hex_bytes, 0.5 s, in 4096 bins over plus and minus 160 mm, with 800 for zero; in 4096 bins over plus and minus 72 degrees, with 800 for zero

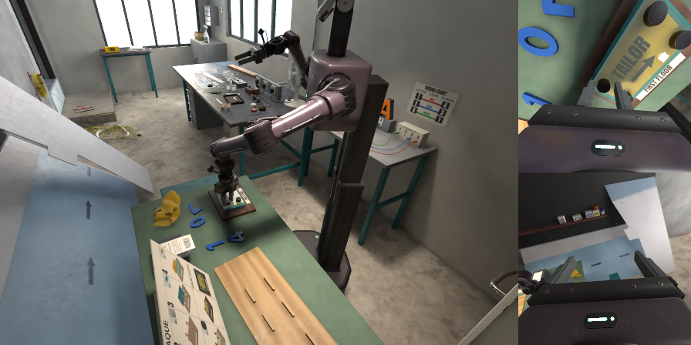R -95 290 1405, -93 29 -21, -22 2 98, 110. L -131 808 936, 0 100 0, 61 0 79, 36. Base. Camera 878, 1 57 82, 100 -2 0

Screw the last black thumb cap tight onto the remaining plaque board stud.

8008008008008008000006F18853FE800800800775800800800
